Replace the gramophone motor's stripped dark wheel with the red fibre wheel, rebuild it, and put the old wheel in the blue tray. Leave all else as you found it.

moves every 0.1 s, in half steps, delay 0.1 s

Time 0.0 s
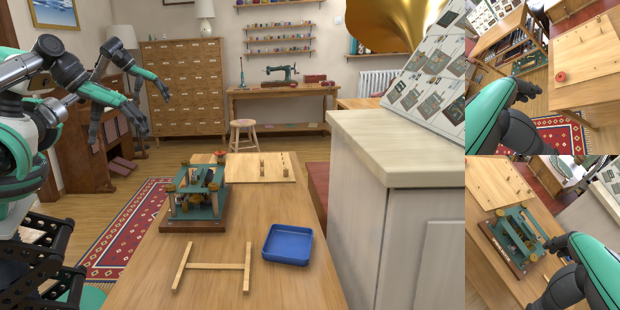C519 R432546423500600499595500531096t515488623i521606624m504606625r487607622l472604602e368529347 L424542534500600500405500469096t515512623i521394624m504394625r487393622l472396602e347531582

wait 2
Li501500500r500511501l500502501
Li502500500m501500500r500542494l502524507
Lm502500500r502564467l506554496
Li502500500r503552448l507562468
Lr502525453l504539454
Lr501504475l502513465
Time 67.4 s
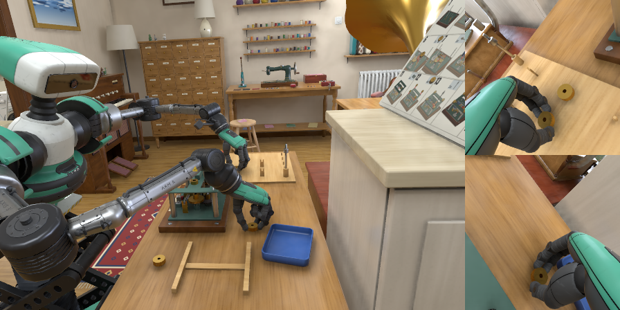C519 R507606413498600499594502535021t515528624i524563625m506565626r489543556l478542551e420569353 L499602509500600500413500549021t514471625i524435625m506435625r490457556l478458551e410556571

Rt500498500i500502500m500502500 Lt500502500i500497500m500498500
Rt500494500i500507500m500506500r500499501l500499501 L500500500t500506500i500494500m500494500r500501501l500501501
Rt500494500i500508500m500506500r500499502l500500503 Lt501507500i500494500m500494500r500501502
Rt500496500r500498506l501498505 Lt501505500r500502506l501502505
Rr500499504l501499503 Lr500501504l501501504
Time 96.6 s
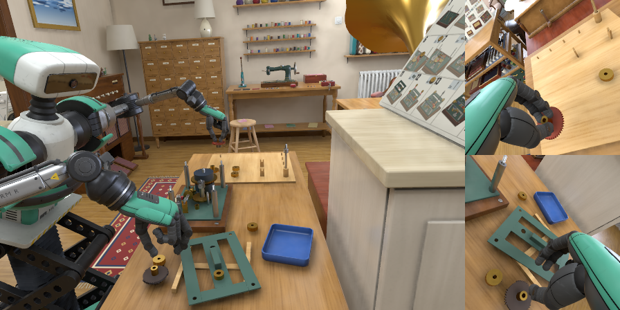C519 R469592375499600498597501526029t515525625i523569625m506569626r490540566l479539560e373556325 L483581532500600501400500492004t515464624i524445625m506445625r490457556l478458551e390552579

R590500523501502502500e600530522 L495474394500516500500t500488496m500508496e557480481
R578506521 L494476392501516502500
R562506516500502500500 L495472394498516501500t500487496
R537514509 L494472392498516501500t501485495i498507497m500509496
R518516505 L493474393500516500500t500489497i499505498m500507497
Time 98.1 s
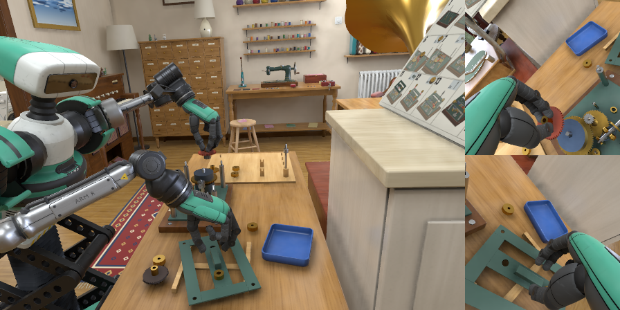C519 R486595379498600498597502524029t515525625i523569625m506569626r490540566l479539560e392563331 L480564451499600500405499532004t515464624i524446625m506444625r490457556l478458551e435536539

L496498423499512498500t501486496m499509496
L495514441499510498500t501485495i498507497m499510495
L496538463498510501500t501484495i498508497
L498556480498508501500t501489496i499505498m500508496
L500564494t501488496
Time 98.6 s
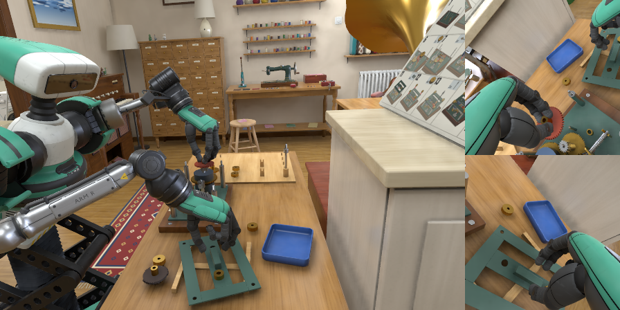C519 R486595379498600498597502524029t515525625i523569625m506569626r490540566l479539560e392563331 L480570437500600500409499541004t515464624i523446625m506445625r490457556l478458551e439538530

L499560498t501489496e502520508
L498546501
L498528501
hold
hold
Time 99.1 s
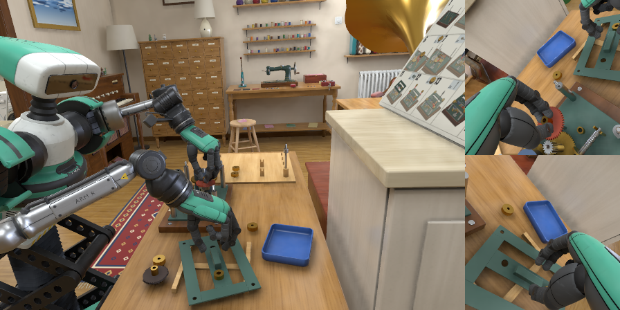C519 R486595379498600498597502524029t515525625i523569625m506569626r490540566l479539560e392563331 L480580437500600500409500541005t515465624i523446625m507445625r490457556l478458551e440541531

L500500500
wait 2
L500502500
L501506502501500497500
L501510502
L500510500
L500510500
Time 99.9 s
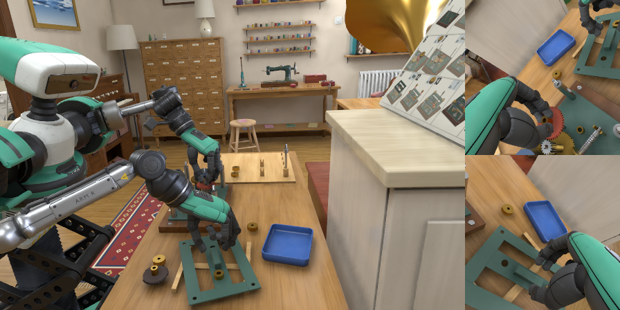C519 R486595379498600498597502524029t515525625i523569625m506569626r490540566l479539560e392563331 L480582437501600500409501541005t515465624i523446625m507445625r490457556l478458551e440542531

L500510500499502498500
L500510500
L498508501499500498500
L498508501
L498510501499500498500
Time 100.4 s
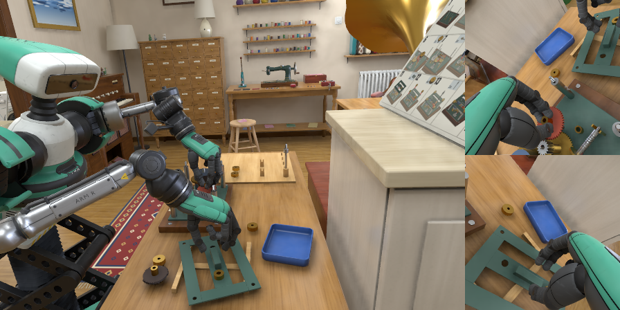C519 R486595379498600498597502524029t515525625i523569625m506569626r490540566l479539560e392563331 L480585437502600500409502541005t515465624i523446625m507445625r490457556l478458551e440544531

L500510500
L500510500501500497500
L500510500
L498510501
L498510501
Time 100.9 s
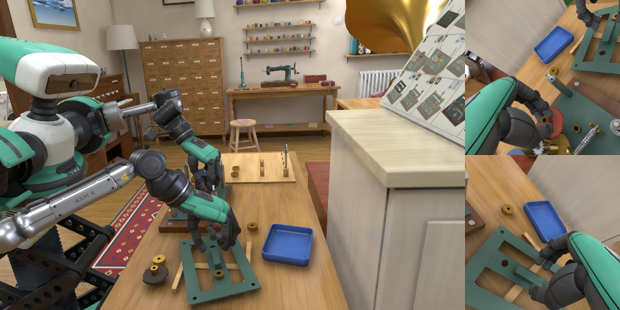C519 R486595379498600498597502524029t515525625i523569625m506569626r490540566l479539560e392563331 L480588437503600501409503541005t515465624i523446625m507445625r490457556l478458551e440545531

L500510500
L500510500
L500510500
L498510501
L498510501
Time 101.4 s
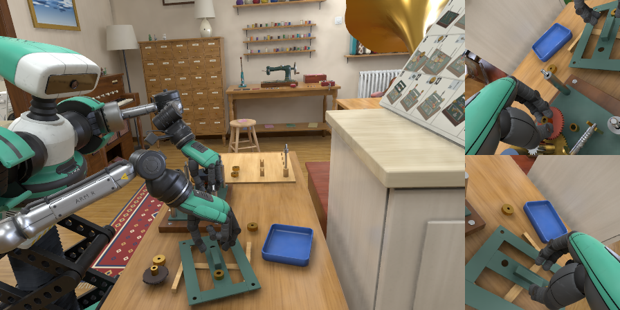C519 R486595379498600498597502524029t515525625i523569625m506569626r490540566l479539560e392563331 L480591437504600501409503541005t515465624i523446625m507445625r490457556l478458551e440546532

L500508500
L500506500
hold
hold
Lt501489497i499504499
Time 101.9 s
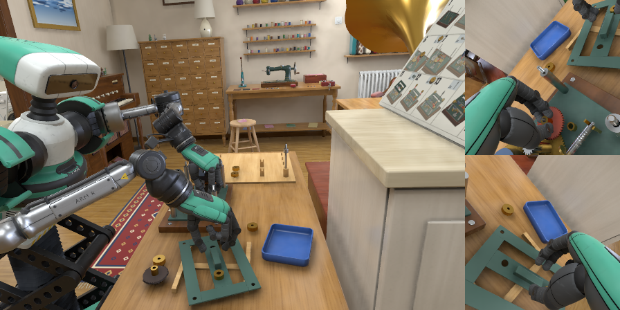C519 R486595379498600498597502524029t515525625i523569625m506569626r490540566l479539560e392563331 L480592437504600501409503541005t515465624i523446625m507445625r490457556l478458551e440547532

L500500500t501495498i500502499m500504498
Lt500501500i500500499m500499500
Li500499500
Lt500501500i500498500m500498500
Lt500502500i500498500m500498500
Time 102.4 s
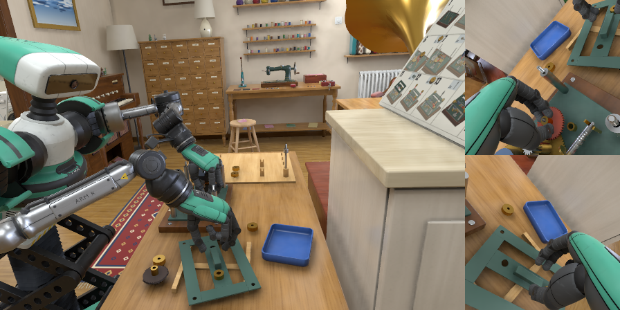C519 R486595379498600498597502524029t515525625i523569625m506569626r490540566l479539560e392563331 L480592437504600501409503541008t515466624i524444625m507443625r490457556l478458551e440547532

Lt500503500i500497500m500497500
Lt500509500i500489500m500489500r500501502l500501501
Lt500509500i500490500m500491500r500502506l501502505
Lt500506500i500493500r500502504l500502504
Lr500503504l501502506
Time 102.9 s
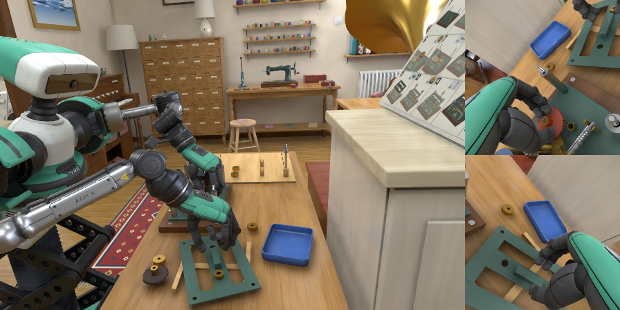C519 R486595379498600498597502524029t515525625i523569625m506569626r490540566l479539560e392563331 L480592437504600501409503541026t515475624i524434625m507433625r490459559l478460553e440547531

L498494501t500498500r500501505
L498488501l501501504
L500472500
L500456500r500500502e497476497
L500436500r500500501e495466497
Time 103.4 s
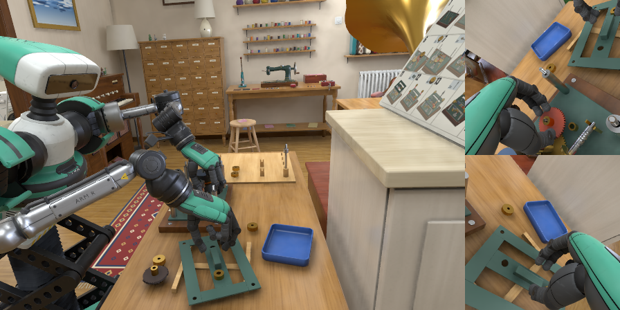C519 R486595379498600498597502524029t515525625i523569625m506569626r490540566l479539560e392563331 L480589437504600501409503541026t515474624i524433625m507433625r490460565l479461559e440545531

L500420500e494462496
L499418504500498500500e494466496
L500426513500496500500e492470502
L500448532500494500500
L500472552501492502500
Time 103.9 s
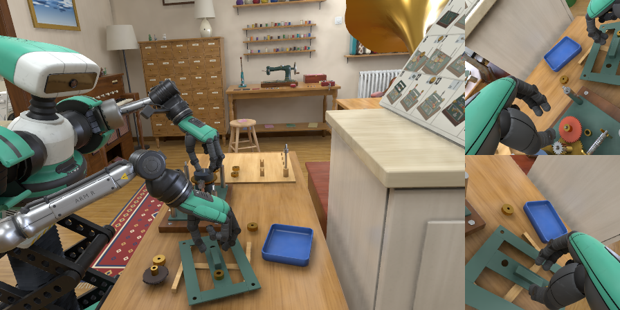C519 R486595379498600498597502524029t515525625i523569625m506569626r490540566l479539560e392563331 L480570439504600500408503539026t515474624i524433625m507433625r490460566l479461559e438537532

L499492574499490503500
L499508593499490503500
L499518606501488502500e458514583
L500518609501488502500
L500520609501488502500
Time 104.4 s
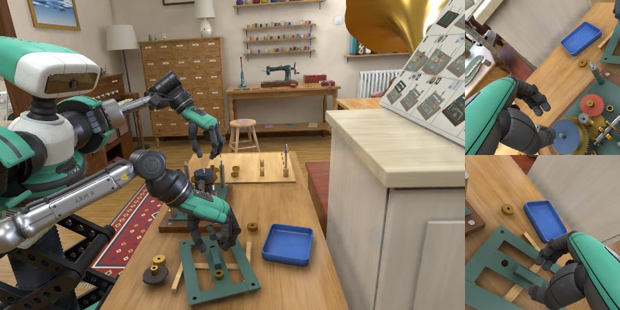C519 R486595379498600498597502524029t515525625i523569625m506569626r490540566l479539560e392563331 L480571461502600500405502531026t515474624i524433625m507433625r490460566l479461559e429540551

L500526609501488502500
L500530605501488502500
L501534599501488502500
L499540580499488503500
L498542559501490502500
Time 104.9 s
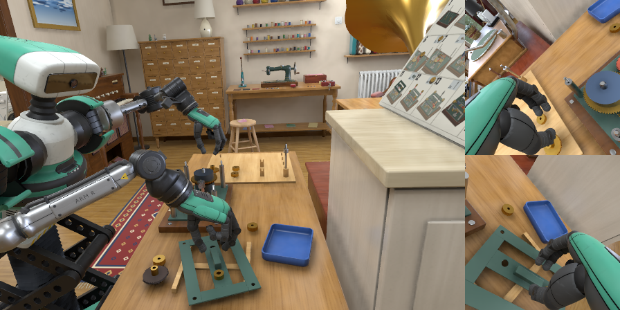C519 R486595379498600498597502524029t515525625i523569625m506569626r490540566l479539560e392563331 L480579490501600500402501519026t515474624i524433625m507433625r490460566l479461559e414548568

L499540536501494502500
L500532519501496502500
L500520506
L500508500
hold
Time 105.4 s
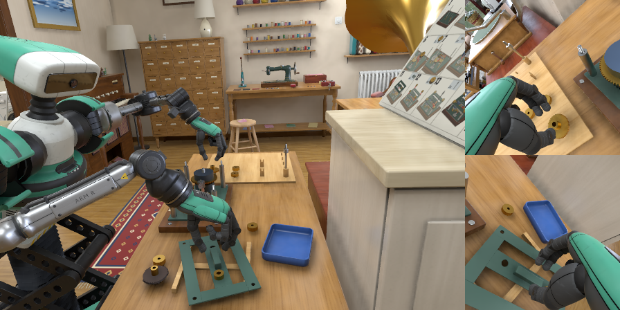C519 R486595379498600498597502524029t515525625i523569625m506569626r490540566l479539560e392563331 L480586495500600500401500516026t515474624i524433625m507433625r490460566l479461559e410550570

hold
L498504501e498494501
L498512501
L498520501
L498524501
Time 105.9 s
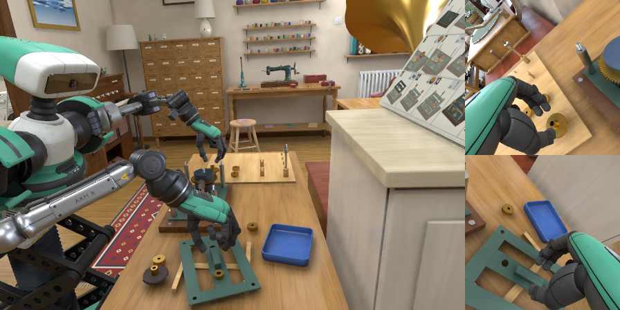C519 R486595379498600498597502524029t515525625i523569625m506569626r490540566l479539560e392563331 L479589495500600500401500516026t515474624i524433625m507433625r490460566l479461559e410550571

L498526501
L501522502
L500516500
L500510500
hold
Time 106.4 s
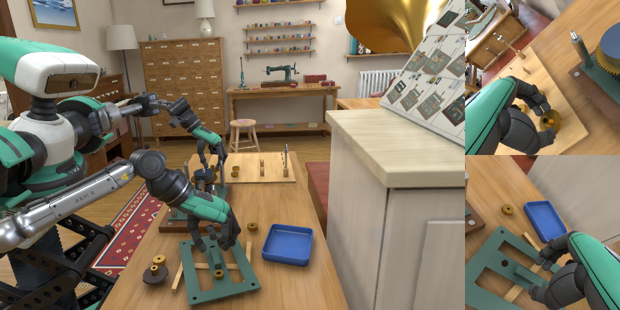C519 R486595379498600498597502524029t515525625i523569625m506569626r490540566l479539560e392563331 L479594495500600500401500516026t515474624i524433625m507433625r490460566l479461559e409552571

hold
hold
Lt500495500i500504500m500505500
hold
Li500504500m500505500
Lt500496500i500504500m500505500
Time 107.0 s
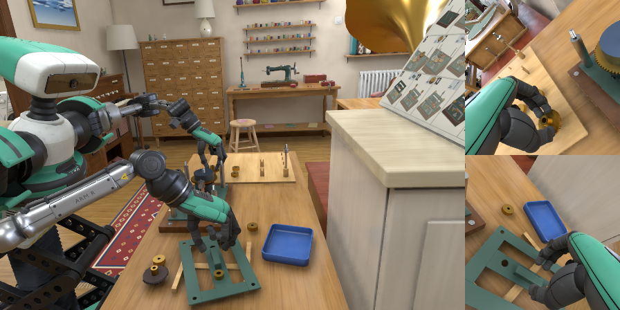C519 R486595379498600498597502524029t515525625i523569625m506569626r490540566l479539560e392563331 L479594495500600500401500516016t515469624i524437625m507438625r490460566l479461559e409552571

Lt500496500i500504500m500505500
Lt500496500i500504500m500505500
Lt500496500i500505500m500506500
Lt500501500i500505500m500500499
Li500505500
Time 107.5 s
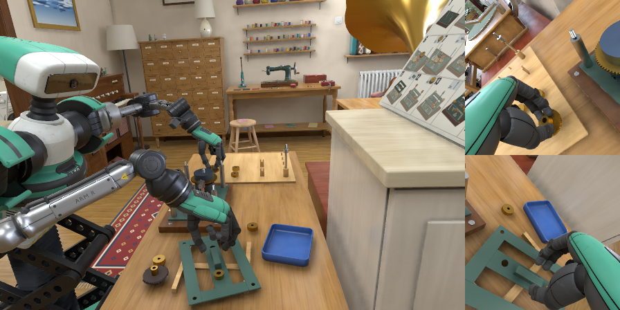C519 R486595379498600498597502524029t515525625i523569625m506569626r490540566l479539560e392563331 L479594495500600500401500516009t515466625i524443625m507442626r490460566l479461559e409552571

Li500505500
Lt500495499i499501500m499503500
Lt501489497i499502499m499505499r500499498l500499499
Lr500500497l501500497
Lt501490497i499504498m500505498r500500497
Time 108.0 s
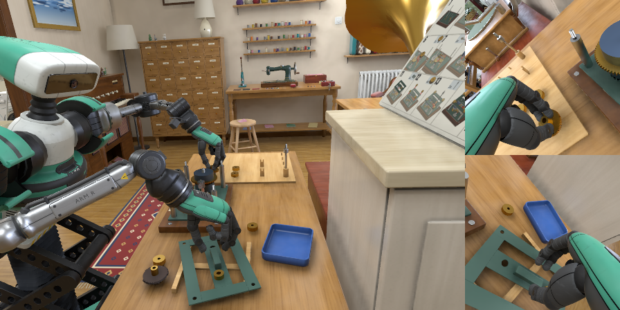C519 R486595379498600498597502524029t515525625i523569625m506569626r490540566l479539560e392563331 L479594495500600500401500516006t515465624i524445626m506442625r490460564l479461558e409552571

Lt501489497i499506497m500506497r500500497l501499497
Lr500500497l501500497
hold
Li498505498r500500497l500500498
Ll500500498
L500496500
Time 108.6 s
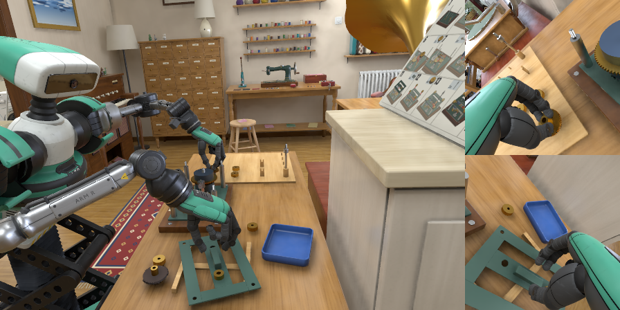C519 R486595379498600498597502524029t515525625i523569625m506569626r490540566l479539560e392563331 L479594495500600500401500516006t515465624i524446625m506443625r490460559l479461554e409552571

L500490500r500499498l500499498
L500476500
L499462498502502499500
L498444492502504499500r500499499l500499499
L498430480500506500500t501487496i499506498m500507497
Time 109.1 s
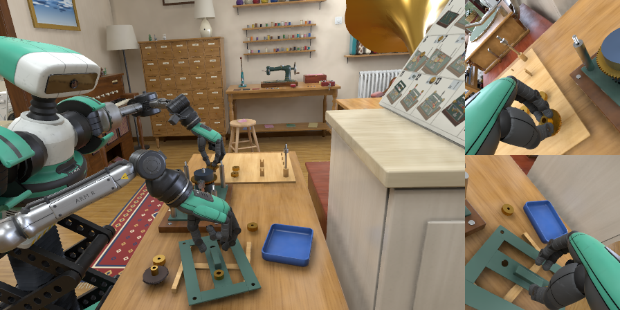C519 R486595379498600498597502524029t515525625i523569625m506569626r490540566l479539560e392563331 L479587494500600501402500517006t515465624i523445625m506443625r490459557l478459551e410550570

L496420461500508500500t501485495m500508497r500499499l500499499e529470478
L493422441500510500500t501484494i499507497m499509496r499499499e539460466
L490428425500510500500r499498499
L489438415500510500500i498508497
L489450407500510500500
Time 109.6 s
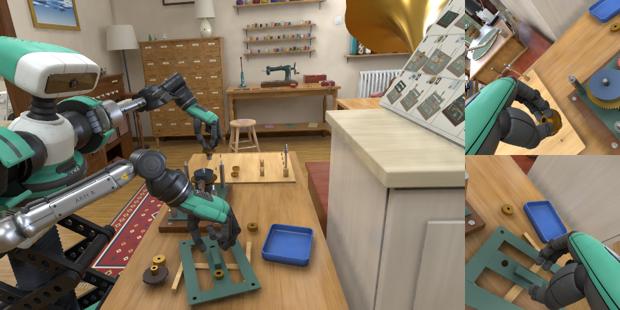C519 R486595379498600498597502524029t515525625i523569625m506569626r490540566l479539560e392563331 L478570481500600500403500525004t515464624i524445625m506443625r490457556l478458551e421541561

L489464403500510500500
L488474399500510500500e550472427
L487478397500510500500e543468425
L487480397497508499500
L488484399497508499500
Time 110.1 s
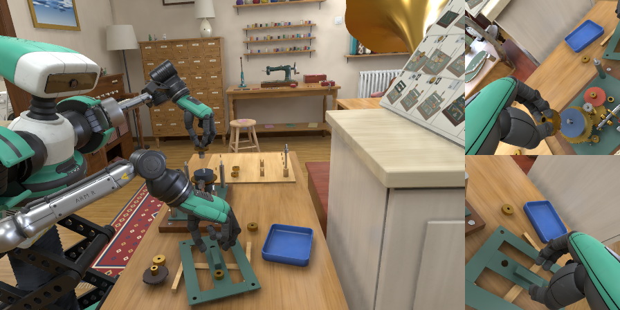C519 R486595379498600498597502524029t515525625i523569625m506569626r490540566l479539560e392563331 L475561453500600500406500534004t515463624i524445625m505443625r490457556l478458550e433534542

L489488409499508498500
L489496421500508500500
L491510440498506501500
L495530458497506499500t500486495m500510495e510504472
L496552476497506499500
